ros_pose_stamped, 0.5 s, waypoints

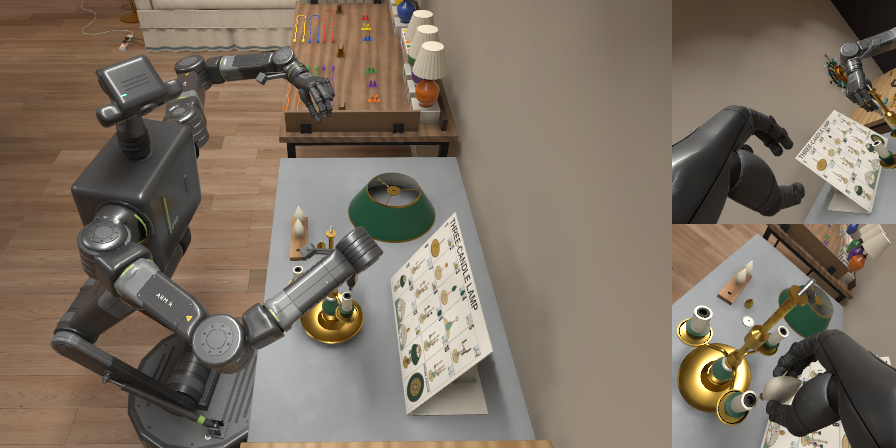R 514 -81 265, 0 0 -100, -11 99 0, 24, tips 15 27 124, 24 66 125, 7 67 125, -10 42 56, -22 42 51. L 363 373 395, 48 -52 -70, -48 51 -71, 40, tips 15 -19 125, 23 -74 126, 6 -74 125, -10 -40 66, -21 -39 60. Base. Camera 612 -890 1197, -12 72 -69, 99 16 0
right_pose: {position: {x: 0.5137, y: -0.0812, z: 0.2650}, orientation: {x: -0.054, y: 0.999, z: 0.001, w: 0.001}}
right_gripper: {position: 0.0243}
right_thumb: {thumb_x: 0.0154, thumb_y: 0.0271, thumb_z: 0.1239}
right_index: {index_x: 0.0239, index_y: 0.0660, index_z: 0.1251}
right_middle: {middle_x: 0.0065, middle_y: 0.0666, middle_z: 0.1250}
right_ring: {ring_x: -0.0100, ring_y: 0.0419, ring_z: 0.0562}
right_little: {little_x: -0.0220, little_y: 0.0422, little_z: 0.0507}
left_pose: {position: {x: 0.3635, y: 0.3734, z: 0.3953}, orientation: {x: -0.338, y: 0.859, z: -0.358, w: 0.141}}
left_gripper: {position: 0.0397}
left_thumb: {thumb_x: 0.0149, thumb_y: -0.0194, thumb_z: 0.1247}
left_index: {index_x: 0.0233, index_y: -0.0742, index_z: 0.1259}
left_middle: {middle_x: 0.0063, middle_y: -0.0740, middle_z: 0.1255}
left_ring: {ring_x: -0.0097, ring_y: -0.0402, ring_z: 0.0662}
left_little: {little_x: -0.0210, little_y: -0.0393, little_z: 0.0597}
base: {forward: 0.0000, left: 0.0000, turn_left: 0.000}

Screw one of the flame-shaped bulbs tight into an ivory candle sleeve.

right_pose: {position: {x: 0.5083, y: -0.0876, z: 0.2605}, orientation: {x: -0.057, y: 0.998, z: 0.004, w: 0.002}}
right_gripper: {position: 0.0096}
right_thumb: {thumb_x: 0.0163, thumb_y: 0.0370, thumb_z: 0.1212}
right_index: {index_x: 0.0230, index_y: 0.0599, index_z: 0.1235}
right_middle: {middle_x: 0.0064, middle_y: 0.0615, middle_z: 0.1233}
right_ring: {ring_x: -0.0105, ring_y: 0.0414, ring_z: 0.0569}
right_little: {little_x: -0.0217, little_y: 0.0422, little_z: 0.0505}
left_pose: {position: {x: 0.3636, y: 0.3734, z: 0.3951}, orientation: {x: -0.338, y: 0.859, z: -0.358, w: 0.141}}
left_thumb: {thumb_x: 0.0151, thumb_y: -0.0197, thumb_z: 0.1247}
left_index: {index_x: 0.0233, index_y: -0.0737, index_z: 0.1259}
left_middle: {middle_x: 0.0063, middle_y: -0.0741, middle_z: 0.1254}
left_ring: {ring_x: -0.0098, ring_y: -0.0408, ring_z: 0.0655}
left_little: {little_x: -0.0217, little_y: -0.0393, little_z: 0.0592}
base: {forward: 0.0001, left: 0.0000, turn_left: 0.000}
